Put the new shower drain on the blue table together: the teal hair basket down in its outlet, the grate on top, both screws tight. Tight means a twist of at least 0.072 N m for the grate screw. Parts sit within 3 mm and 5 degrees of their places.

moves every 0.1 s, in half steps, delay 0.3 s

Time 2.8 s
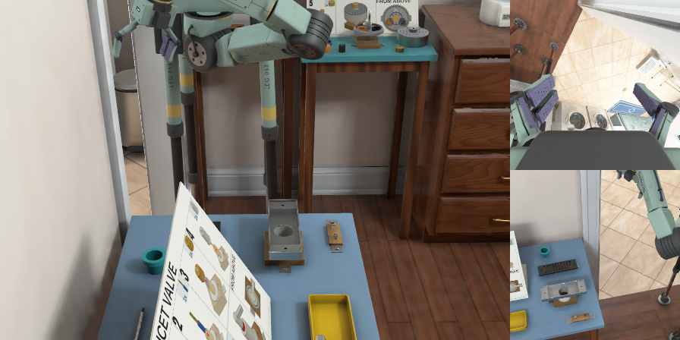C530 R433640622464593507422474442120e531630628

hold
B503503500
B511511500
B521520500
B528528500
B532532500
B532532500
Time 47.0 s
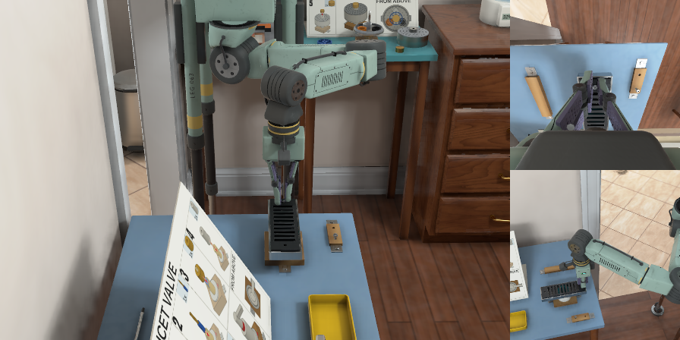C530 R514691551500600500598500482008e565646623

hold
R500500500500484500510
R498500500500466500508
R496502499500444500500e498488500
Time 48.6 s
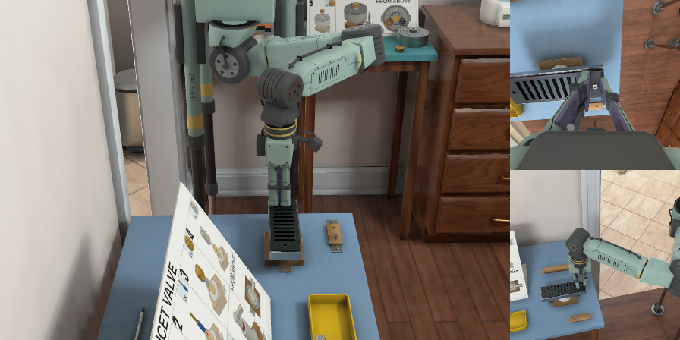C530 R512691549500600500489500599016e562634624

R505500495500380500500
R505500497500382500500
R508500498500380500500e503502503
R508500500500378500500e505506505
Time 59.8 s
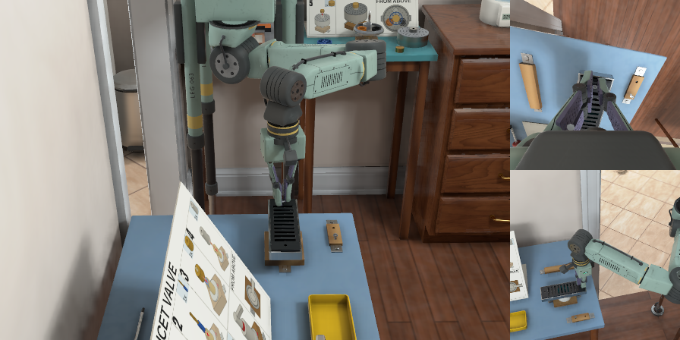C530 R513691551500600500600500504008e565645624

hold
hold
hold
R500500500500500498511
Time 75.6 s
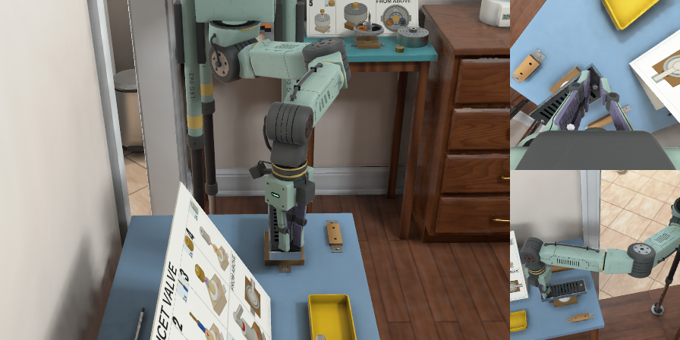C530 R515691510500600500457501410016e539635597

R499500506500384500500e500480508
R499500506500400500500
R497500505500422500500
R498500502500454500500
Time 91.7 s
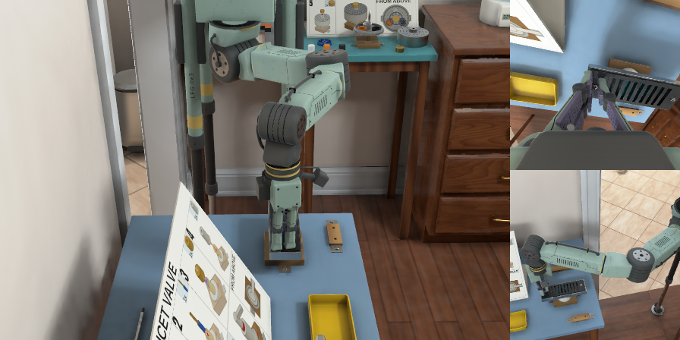C530 R512691511500600500503500600008e540642596

R505500505500622500500e507504505
R505500503500618500500
R505500503500600500500
R504500501500578500500e502502502
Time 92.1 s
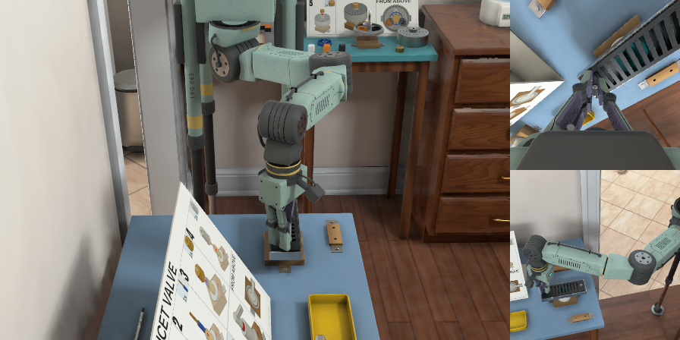C530 R512691512500600500579500562008e542643597

R502500502500546500500
hold
R500500500
hold
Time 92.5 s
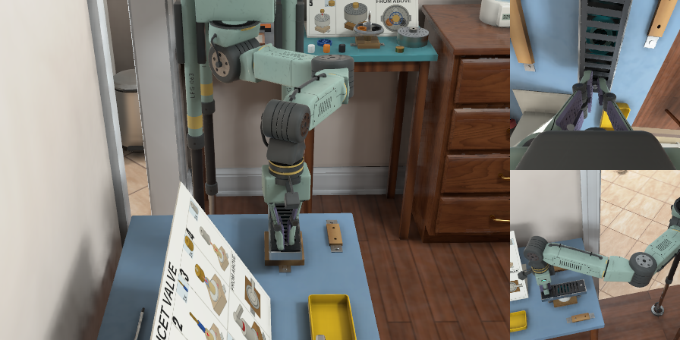C530 R513691513500600500600500500008e542644597

R500500500500498500510
R500500500500484500508
R498500500500468500500
R496500499500446500500
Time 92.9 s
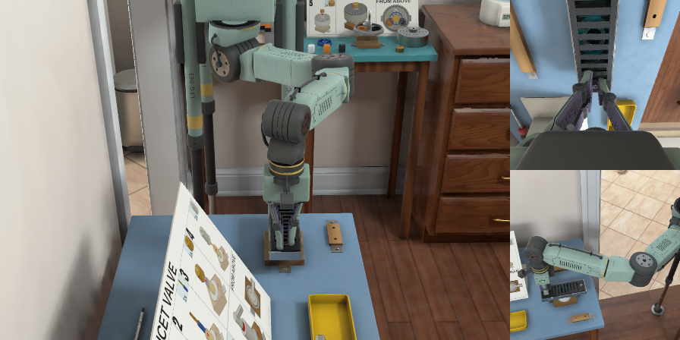C530 R513691513500600500600500497008e542644597

R494500499500426500500e495490497
R495500497500404500500
R495500497500388500500
R495500495500382500500e493494495
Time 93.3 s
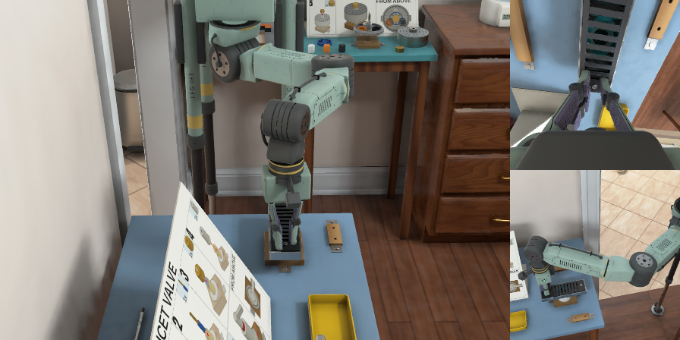C530 R513691512500600500596500527016e542643597

R497500495500382500500
R498500492500380500500e491490496
R498500492500380500500e491488498
R501500494500380500500e493490497
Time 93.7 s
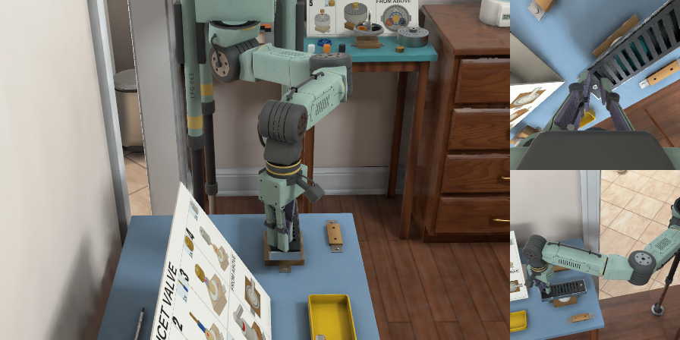C530 R512691512500600500547500588016e541642596

R503500493500382500500
R505500493500380500500e493494497
R505500495500378500500
R505500497500378500500e499490504
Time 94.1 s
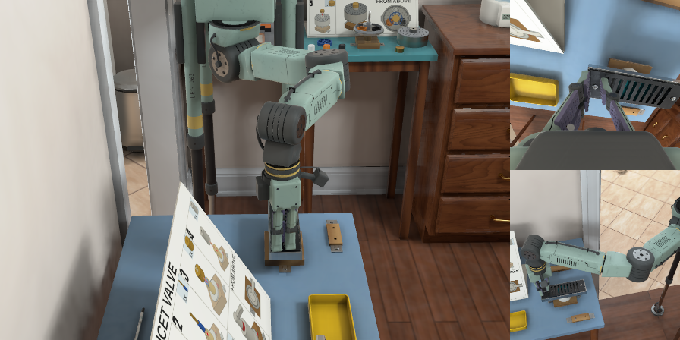C530 R512691510500600500462500593016e539641595

R506500499498380500500
R508500498500378500500e498488502
R508500500500380500500e498488500
R506500501500378500500e501488504
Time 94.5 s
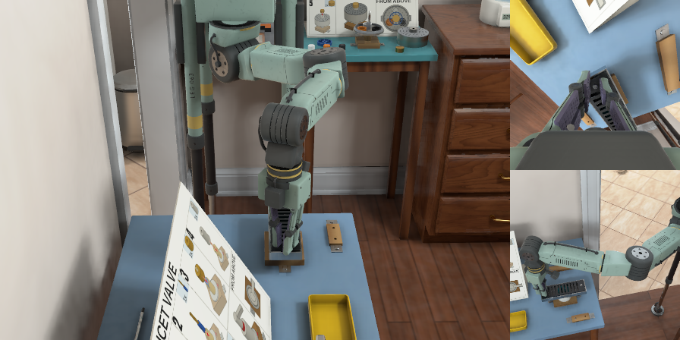C530 R513691509500600500404500529016e539639595

R505500505500380500500
R505500505500378500500e504490507
R503500505500380500500
R503500505500382500500e504486507
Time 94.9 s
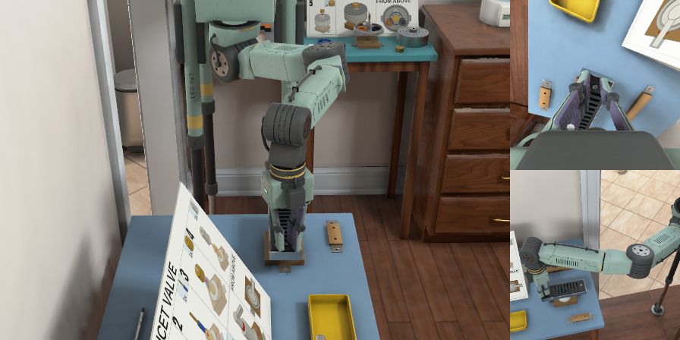C530 R514691509500600500416500445016e539637596

R501500506500382500500
R501500506500400500500e501486506
R499500504500422500500
R501500504500456500500
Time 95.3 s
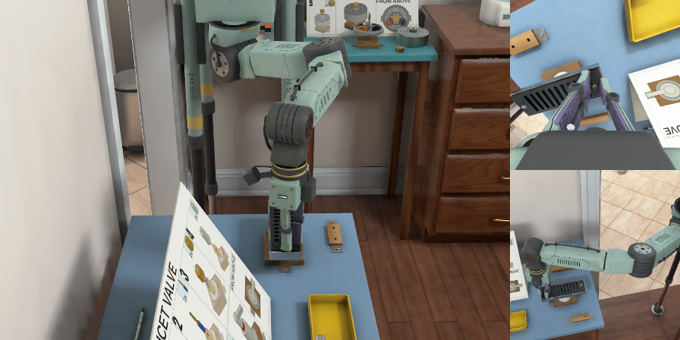C530 R515691511500600500489500401016e539634598

R500500502500486500500
hold
hold
R500500498500514500484
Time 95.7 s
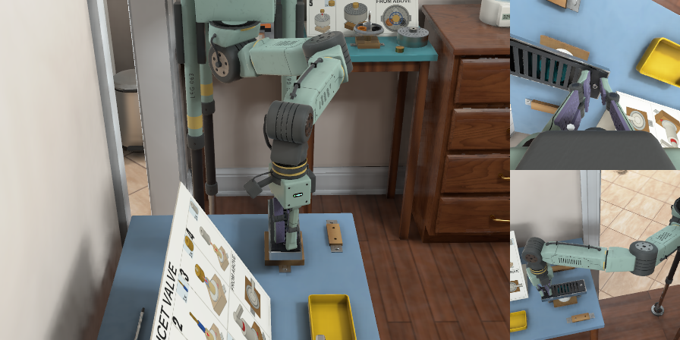C530 R515691512500600500535500406016e540633598

R500502498500530500500
R500502498500554500500e500504498
R501500496500574500500
R501500494500592500500
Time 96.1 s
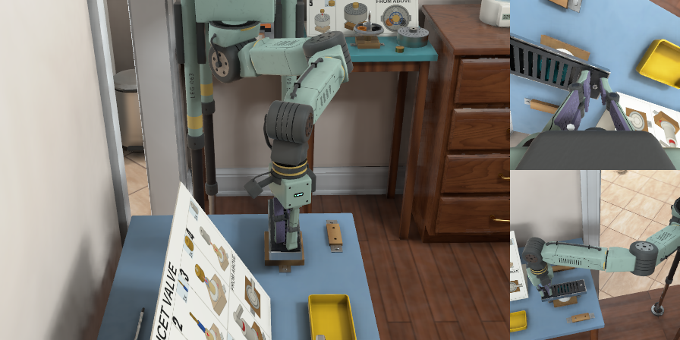C530 R515691511500600500529500404013e540634598

R499500494500606500500e497510495
R497500495500612500500
R497500495500616500500
R495500495500616500500e497510495
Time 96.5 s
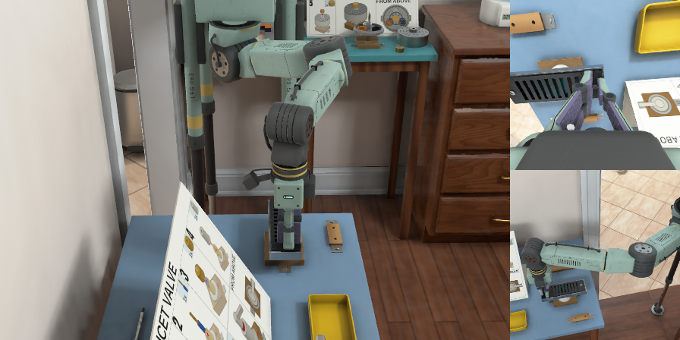C530 R515691510500600500472500404008e539636597

R495500497500614500500
R493500497500614500500e497506497
R494500499500616500500
R494500501500618500500e502506500
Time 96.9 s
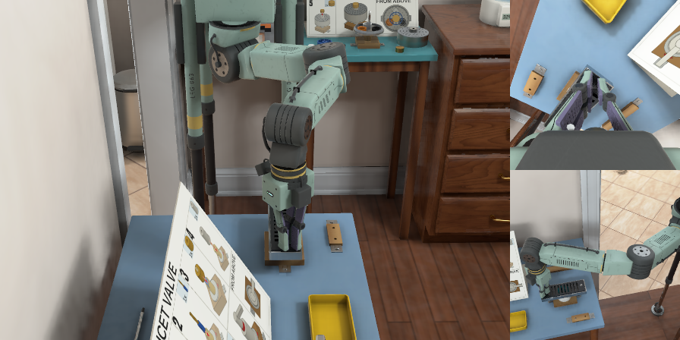C530 R514691509500600500410500456008e538638596

R494500501500618500500
R495500503500616500500e502506500
R495500505500616500500
R497500505500614500500e504506501
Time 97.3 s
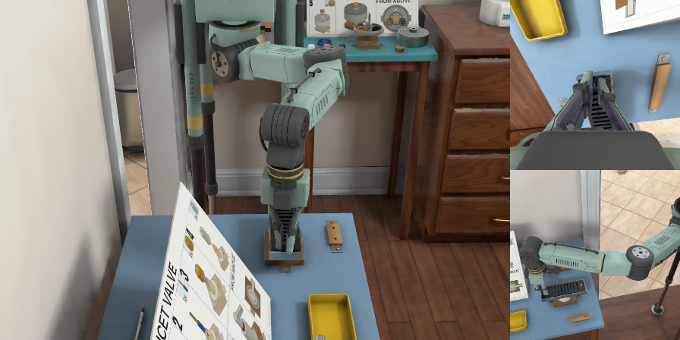C530 R513691509500600500408500538008e539640595

R497500507500616500500
R499500506500616500500e507504505
R499500506500614500500
R501500506500604500500
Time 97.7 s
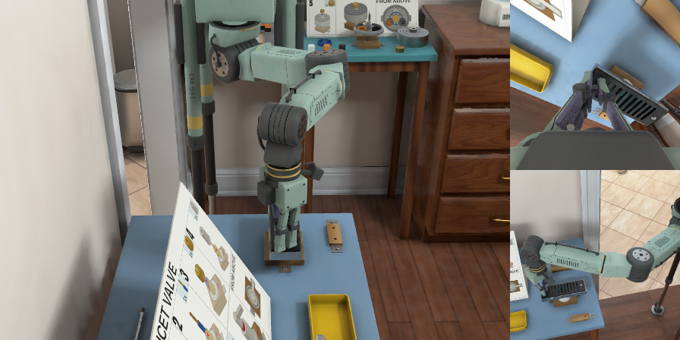C530 R512691510500600500467500595008e540642596

R501500506500590500500e505500503
R503500503500578500500
R503500503500570500500
R503500503500566500500
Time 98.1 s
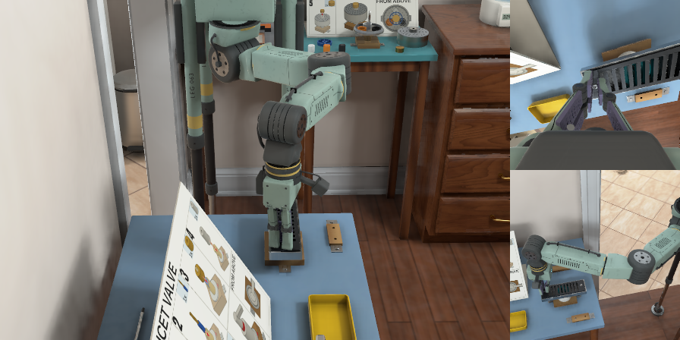C530 R512691512500600500544500590008e541643596

R503500503500564500500e502500500
R504500501500564500500
R504500501500562500500
R502500500500538500500
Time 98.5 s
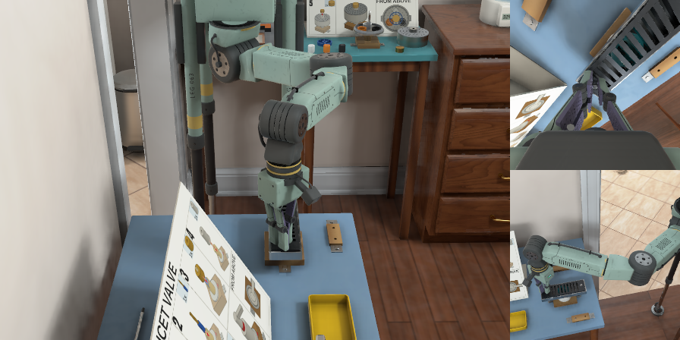C530 R512691512500600500582500557008e542643597

R500500500500516500500
R500500500
hold
hold
